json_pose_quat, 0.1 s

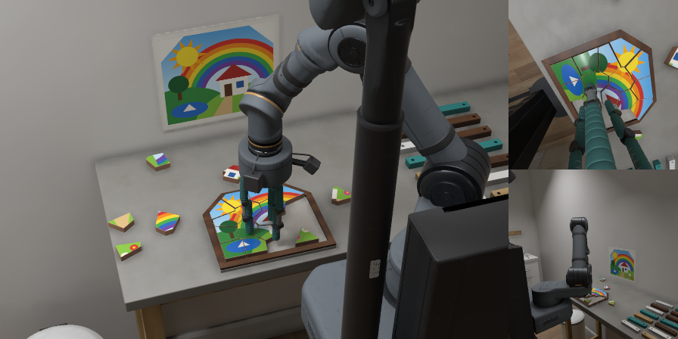R 399 177 820, 0 1 -100, 93 38 0, 49. Base. Camera -728 488 1947, 74 -19 -64, -27 -96 -2
{"arm": {"position": [0.399, 0.177, 0.820], "rotation": [0.002, -0.558, -0.830, -0.004], "gripper": 0.049}, "base": [0.000, 0.000, 0.000]}

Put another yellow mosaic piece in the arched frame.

{"arm": {"position": [0.402, 0.184, 0.838], "rotation": [0.002, -0.565, -0.825, -0.005], "gripper": 0.045}}
